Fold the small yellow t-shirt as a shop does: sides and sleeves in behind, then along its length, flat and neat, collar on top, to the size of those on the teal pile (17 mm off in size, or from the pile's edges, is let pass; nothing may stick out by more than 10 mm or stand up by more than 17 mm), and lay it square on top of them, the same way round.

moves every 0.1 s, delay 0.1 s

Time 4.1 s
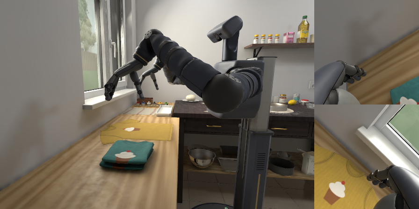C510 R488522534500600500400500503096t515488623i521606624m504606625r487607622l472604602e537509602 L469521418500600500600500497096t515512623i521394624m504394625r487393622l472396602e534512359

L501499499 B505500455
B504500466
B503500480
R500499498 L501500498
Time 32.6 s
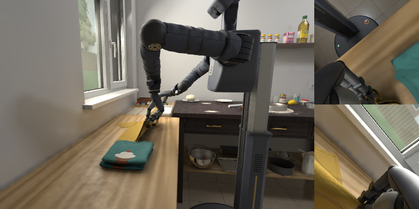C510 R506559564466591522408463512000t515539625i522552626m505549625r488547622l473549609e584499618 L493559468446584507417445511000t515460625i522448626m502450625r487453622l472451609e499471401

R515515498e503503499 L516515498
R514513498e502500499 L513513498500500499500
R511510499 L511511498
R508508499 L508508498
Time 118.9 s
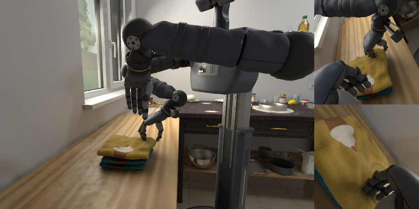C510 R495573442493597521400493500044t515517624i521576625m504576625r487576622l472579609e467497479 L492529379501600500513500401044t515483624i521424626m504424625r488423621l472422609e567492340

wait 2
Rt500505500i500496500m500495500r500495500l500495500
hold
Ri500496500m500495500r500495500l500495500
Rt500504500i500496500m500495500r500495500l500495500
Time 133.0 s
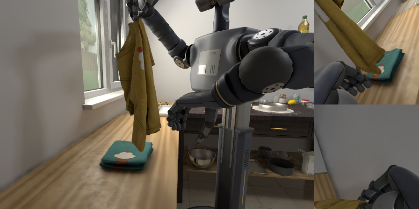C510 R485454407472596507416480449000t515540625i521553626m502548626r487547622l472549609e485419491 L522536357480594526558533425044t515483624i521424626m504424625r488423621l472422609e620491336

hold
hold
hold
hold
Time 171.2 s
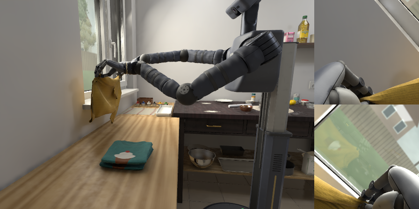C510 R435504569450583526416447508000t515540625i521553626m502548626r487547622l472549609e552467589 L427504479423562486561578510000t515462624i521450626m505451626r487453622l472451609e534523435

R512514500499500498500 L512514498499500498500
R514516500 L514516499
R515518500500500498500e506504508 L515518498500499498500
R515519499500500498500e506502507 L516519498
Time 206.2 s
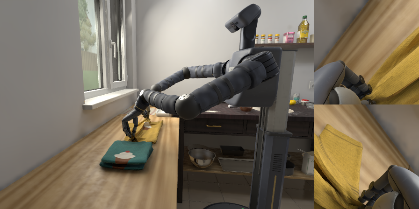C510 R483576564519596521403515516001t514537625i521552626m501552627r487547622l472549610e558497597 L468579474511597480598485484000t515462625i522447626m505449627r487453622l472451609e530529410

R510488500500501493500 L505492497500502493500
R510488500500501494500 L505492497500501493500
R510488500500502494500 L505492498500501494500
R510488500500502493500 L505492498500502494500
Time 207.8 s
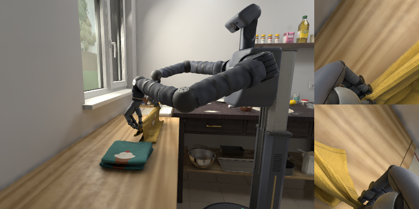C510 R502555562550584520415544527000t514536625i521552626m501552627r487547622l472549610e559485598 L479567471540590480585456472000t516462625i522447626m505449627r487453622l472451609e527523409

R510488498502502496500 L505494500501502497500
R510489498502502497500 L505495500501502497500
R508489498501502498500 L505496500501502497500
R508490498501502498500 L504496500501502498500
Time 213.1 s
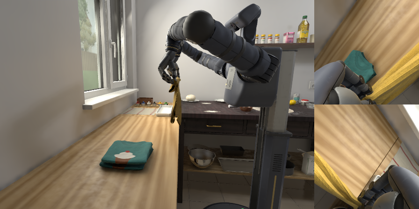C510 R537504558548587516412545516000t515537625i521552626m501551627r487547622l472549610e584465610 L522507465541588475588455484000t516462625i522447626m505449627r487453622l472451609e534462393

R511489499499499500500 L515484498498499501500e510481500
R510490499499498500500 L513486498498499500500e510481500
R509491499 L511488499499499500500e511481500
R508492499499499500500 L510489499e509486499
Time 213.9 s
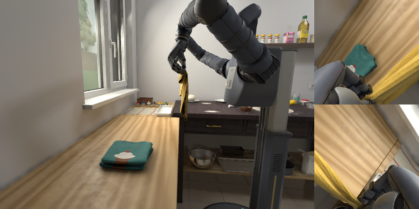C510 R544496557546588515411544512000t515537625i521552626m501552627r487547622l472549610e589463611 L532497463540588474589456488000t515462625i522447626m505449627r487453622l472451609e541451392

Re505494499 L502497500
hold
hold
R500500500
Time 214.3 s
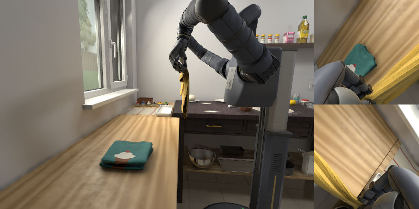C510 R545496557546588515411544512000t515537625i521552626m501552627r487547622l472549610e591462610 L533496463540588474589456488000t515462625i522447626m505449627r487453622l472451609e541451393

hold
hold
hold
hold
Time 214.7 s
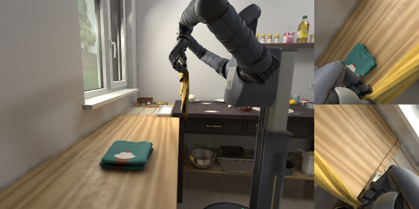C510 R545496557546588515411544512000t515537625i521552626m501552627r487547622l472549610e591462610 L532496463540588474589456488000t515462625i522447626m505449627r487453622l472451609e541451393

hold
hold
hold
hold
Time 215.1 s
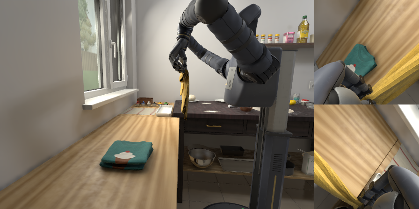C510 R545496557546588515411544512000t515537625i521552626m501552627r487547622l472549610e591462610 L532496463540588474589456488000t515462625i522447626m505449627r487453622l472451609e541451393

hold
hold
hold
hold
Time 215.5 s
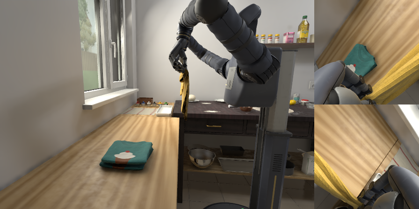C510 R545496557546588515411544512000t515537625i521552626m501552627r487547622l472549610e591462610 L532496463540588474589456488000t515462625i522447626m505449627r487453622l472451609e541451393

hold
R501501500 L501501499
R501502500 L501502499
R500504500 L500504500
R500506500 L500506500
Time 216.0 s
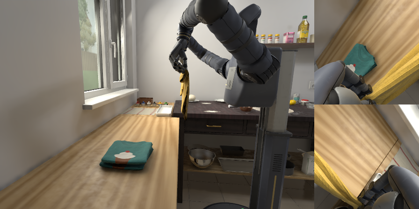C510 R545497557546588515411544512000t515537625i521552626m501552627r487547622l472549610e591462611 L533497463540588474589456488000t515462625i522447626m505449627r487453622l472451609e541451392

R500508500 L500508500
R500510500 L500510500
R500513500 L500513500
R500515501500499500500 L500515500
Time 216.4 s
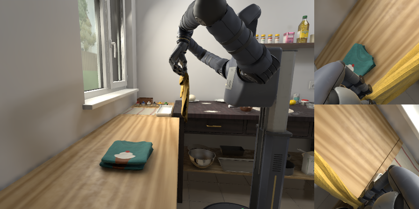C510 R545501557546588515411544512000t515537625i521552626m501552627r487547622l472549610e591464611 L533501463540588474589456488000t515462625i522447626m505449627r487453622l472451609e540453392

R500517501 L499517500
R500519500 L499519500
R499520500 L499521500
R499521501 L500522501
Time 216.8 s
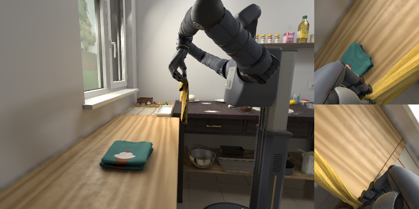C510 R544509558546588515411544511000t515537625i521552626m501552627r487547622l472549610e590468613 L532509464540588474589456488000t515462625i522447626m505449627r487453622l472451609e538457392

R499522501 L499522500e496506501
R499523500 L499522501
R500522501 L499522500
R499522501 L499522500
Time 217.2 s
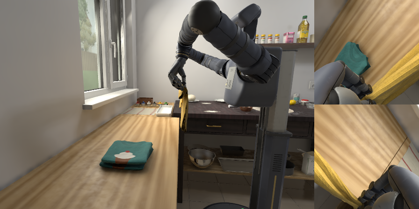C510 R544519558546588515411544511000t515537625i521552626m501552627r487547622l472549610e590471614 L532519464540588474589456488000t515462625i522447626m505449627r487453622l472451609e536460392

R499522501e500505501 L498522500
R498522500 L498522501
R497522500 L498523501
R497524501 L497524501
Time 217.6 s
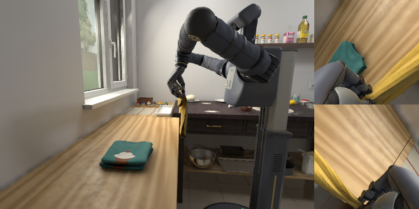C510 R543529558546588515411544511000t515537625i521552626m501552627r487547622l472549610e589474615 L531529464540588474589456488000t515462625i522447626m505449627r487453622l472451609e533465393

R496524501 L496524501
R495523501 L495523501
R494522501 L494521501
R494520501 L493520501e496507503
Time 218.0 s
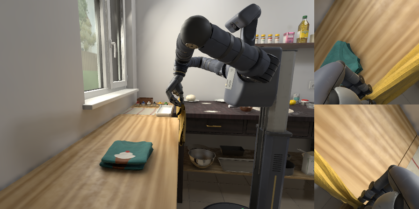C510 R541539559546588515411545511000t515537625i521552626m501552627r487547622l472549610e587478615 L529539465540588474589456488000t515462625i522447626m505449627r487453622l472451609e531470394

R492517502 L492517501
R490515502 L490515501
R485513502 L485513502
R481511502500500499500e488500495 L481511502500500499500
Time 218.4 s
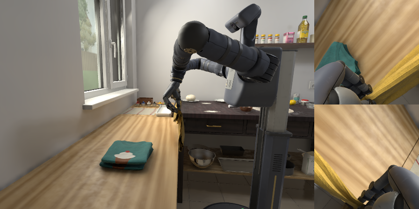C510 R536546559546588515411545511000t515537625i521552626m501551627r487547622l472549610e584480614 L524546465540588474589456488000t515462625i522447626m505449627r487453622l472451609e529473396

R479510503e487497493 L478510502
R478510503e487499493 L478510502500500499500
R479511503500500500500 L479511502
R481512503 L481512502
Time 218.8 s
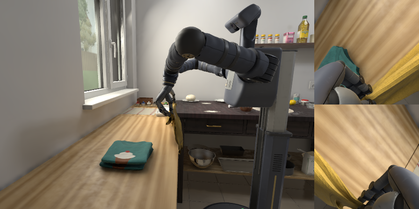C510 R527550561547587515412546511000t515537625i521552626m501551627r487547622l472549610e578480611 L515550467542587474588454488000t515462625i522447626m505449627r487453622l472451609e527477398

R482513502 L482513502500500500500
R483514502500500499500 L483514502
R483514502 L483514502500500500500
R483514502 L483514502
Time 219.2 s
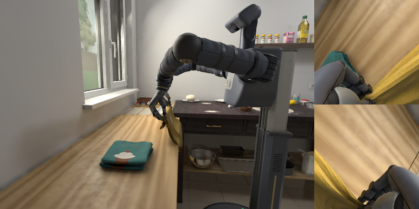C510 R519556562548586515413547511000t515537625i521552626m501551627r487547622l472549610e573482608 L507556468542587473588454488000t515462625i522447626m505449627r487453622l472451609e525481401

R483515502 L483514502500500500500e496506508
R484515502 L484515502
R484515502500500500500 L483515502500500499500
R483515502 L483515502
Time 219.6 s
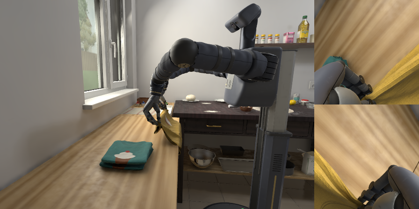C510 R512563563549586515413547511000t515537625i521552626m501551627r487547622l472549610e567485605 L500563469543586473587453488000t516462625i522447626m505449627r487453622l472451609e524485404

R483514502 L483514502
R483514502500500500500 L484514502
R485514502 L485514502500500500500
R486513502500500499500 L485513502
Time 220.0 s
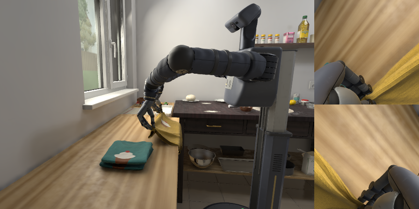C510 R505569563549586515413548511000t515537625i521552626m501551627r487547622l472549610e562489601 L493569470544586473587452488000t516462625i522447626m505449627r487453622l472451609e522489408

R487511502 L486511501
R488510502 L488510501500500500500
R490509501 L491509501
R492507501 L492507501
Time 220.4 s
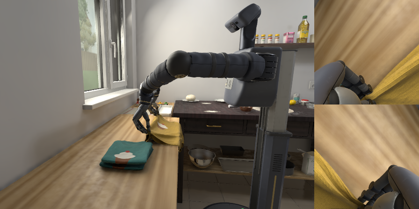C510 R500574564550585515413549512000t515536625i521552626m501551627r487547622l472549610e559492598 L487574470544586473587452488000t516462625i522447626m505449627r487453622l472451609e521493411

R494505501 L494505501500500500500
R495504501e496501496 L495504501
R497503500e496499496 L496503500e499500502
R498502500 L498502500e500499501
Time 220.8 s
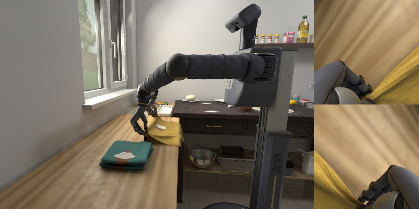C510 R497576565550585515413549512000t515536625i521552626m501551627r487547622l472549610e557492596 L485576471544586473587452488000t516462625i522447626m505449627r487453622l472451609e521494413

Le500499501
hold
hold
hold
hold
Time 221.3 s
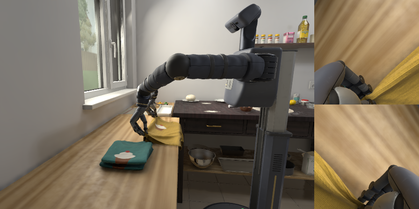C510 R497576565550586515413548511000t515536625i521552626m501551627r487547622l472549610e557493596 L485576471544586473587452488000t515462625i522447626m505449627r487453622l472451609e521494413

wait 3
R500500500 L499500500
R499501500 L498501500
R497502500 L497502500
R495502501 L495502500
R493503501 L493503501
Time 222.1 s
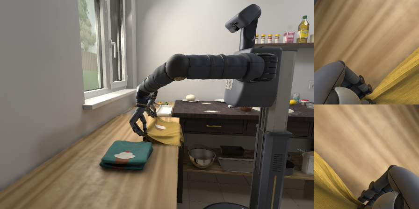C510 R496577565550585515413549511000t515536625i521552626m501551627r487547622l472549610e556493595 L483576471544586473587452488000t516462625i522447626m505449627r487453622l472451609e521495414

R492504501 L492504501
R491505501 L491505501
R489505501 L490506501
R489505502 L489506501
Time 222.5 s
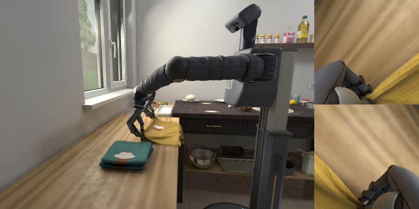C510 R492579565550585515413549511000t515536625i521552626m501551627r487547622l472549610e554495593 L480579471544586473587452489000t515462625i522447626m505449627r487453622l472451609e520497417

R489504502 L488505502
R489504501 L488504502
R488504501 L489503501
R488503501 L489503501
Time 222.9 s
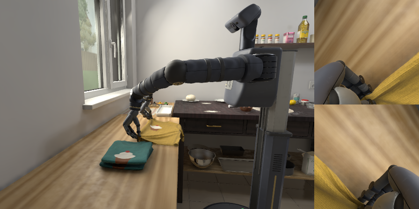C510 R487581566550585514413549511000t515536625i521552626m501551627r487547622l472549610e551497589 L475580472544585473587451488000t515462625i522447626m505449627r487453622l472451609e520500421

R488503502 L488503501
R488503502 L488503501
R488503502 L488503501
R488502501 L488502502
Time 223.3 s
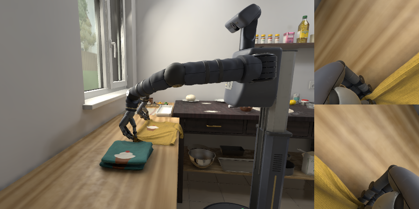C510 R482582567550585515413549511000t515536625i521552626m501551627r487547622l472549610e548500585 L469582472544586473587452488000t516462625i522447626m505449627r487453622l472451609e520502425

R487502501 L488502502
R487502502e491503486 L488502501500499500500
R488503502500499500500 L488502501
R488502501 L489501501
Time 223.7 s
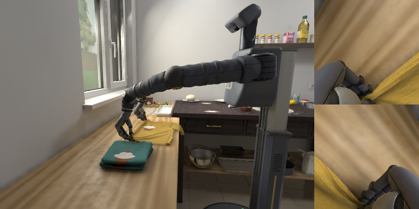C510 R476583567550585515413549511000t515536625i521552626m501551627r487547622l472549610e545502580 L464583473545585473587451489000t515462625i522447626m505449627r487453622l472451609e520505431

R490502501 L491501501
R492500501 L493501501
R494500501 L494501501
R496500501 L496500501
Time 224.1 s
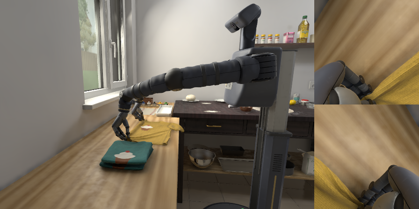C510 R472583568550585515413549511000t515536625i521552626m501551627r487547622l472549610e543504575 L461583474545585473587451489000t515462625i522447626m505449627r487453622l472451609e521507436

R497500501 L497500500
hold
hold
hold
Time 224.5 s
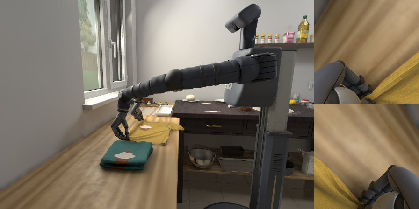C510 R472584568550585515413549511000t515536625i521552626m501551627r487547622l472549610e543504574 L460583474544586473587452489000t515462625i522447626m505449627r487453622l472451609e521507437

R500500500 L500499500
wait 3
R500499500t505541479i497475488m504488493 Lt505460479i497521490m500514492r500499500l500499500
Rt503526488i499488494m503497496r499508501l498507501 L500499500t502475488i498510495m499503496r499492501l498492502
R500498500t501499497i500509499m501515500r499520501l498518501 Lt500503498i499488501m498485499r498476502l498480502
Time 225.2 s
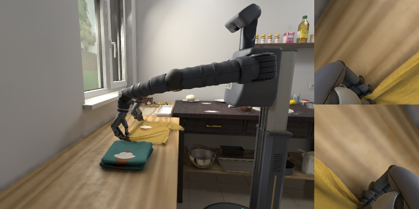C510 R471583568550585515413549511001t516537625i522552626m505553627r487549622l471551610e543504574 L460583474544586473587452489000t516461625i522446626m505449627r487451622l472449610e521507437

Rt499480499i499519499m499523499r500526500l500525500 L500498500t499521500i499479500m499479499r499470501l500474500
R500498500t499476500i499522499m500521499r501518500 Lt500527500i499481499m500476499r500480499l501482499
Ri499519500m500513499r501510499l501511499 Lt500521500i500485498m501486499r502490498
Rt500493500r501506499l502507499 L501499500t500508499i500492499l501494499
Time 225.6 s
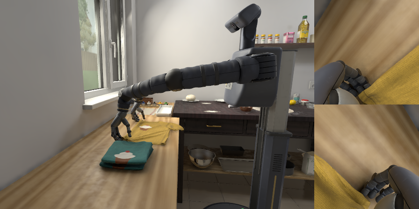C510 R471583568550585515413549511042t515517624i521572625m504576625r487574622l471575610e543504574 L460583474544586473587452489042t515483624i520427625m504424625r487424622l471425610e521507437

R501500500i500508500m500501500 L500499500t500501500i501494500m500499500
R500500500t500501500i500507500
Ri500507500l500501500 Li500497500
Ri500506501 L500500500
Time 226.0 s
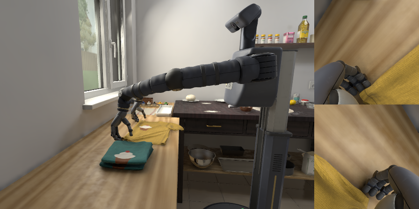C510 R472582568550586515413549511046t515516624i521576625m504578625r488578621l473580609e543504575 L460582474544586473587452489046t515484624i521423625m504423625r488422622l472420609e521506437

Li500497501
hold
Ri501506501
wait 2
L499501500i501499500
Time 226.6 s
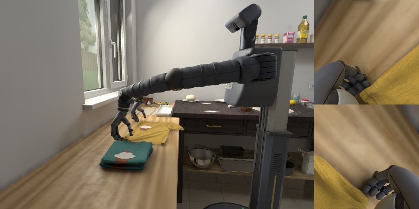C510 R472582568550586515413548511046t515516624i521577625m504578625r488578621l472580609e543503575 L460582474544586473587452489047t515484624i521422626m504423625r488422622l472420609e521506437

R499502500 L498501500500500500500
R497501500500500501500 L497500501500500501500
R496501500500500502500 L496499501501500502500
R495499501500500502500 L495497501501500503500
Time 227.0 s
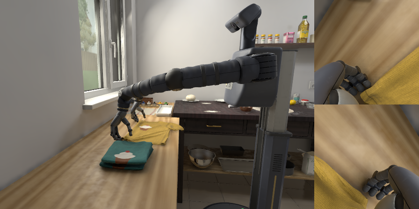C510 R470582568548586515412547511046t515516624i521578626m504578625r488578621l472580609e543503575 L459582474543586474588453489047t515484624i522422626m504423625r488422622l472420609e521506437

R494497501500500503500 L494496500500500503500i499501500
R494494500501500504500 L494494500500500504500
R495492500501500505500i500498500 L495492501501500505500e498488493
R496490501501500506500i500496499 L497489500501500506500e497487488
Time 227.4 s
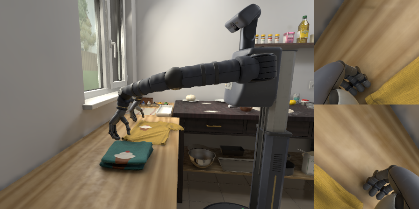C510 R468580568543589516410542511049t515516624i521582626m504577625r488578621l472580609e543502576 L456580474538589475590458488046t515484624i521422626m504423625r488422622l472420609e520503435

R499488501501500506500i500495499 L499487500500500506500e498488487
R501485500500500506500 L501485500501500506500e498486484
R503482499500500507500 L503482500501500507500
R504479499501500507500 L504480500501500507500
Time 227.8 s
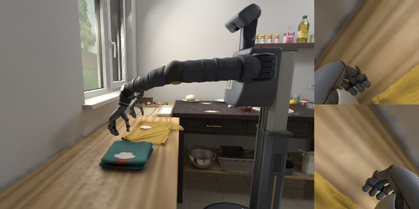C510 R467574568535592517406533511046t515516624i521577625m504577625r488578621l472580609e546497583 L456573474529593475594468488046t515484624i521422626m504423625r488422622l472420609e520497428

R505478499501500507500 L505479501501500507500
R506481499500500506500e510483514 L507481500501500506500
R508483500500500505500 L508483499501500505500
R512485499501500504500 L511485498500500503500
